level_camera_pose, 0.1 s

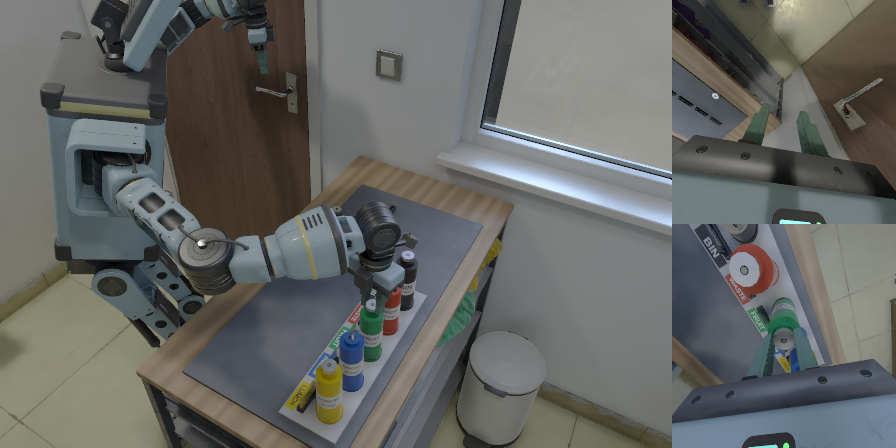R 77 843 757, 0 100 0, 73 0 -69, 27. L -213 667 1537, 8 100 1, -7 0 100, 39. Base. Camera 1025, 0 64 77, 100 0 0
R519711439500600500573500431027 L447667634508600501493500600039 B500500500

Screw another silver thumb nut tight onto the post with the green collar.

R519711439500600500551500414018
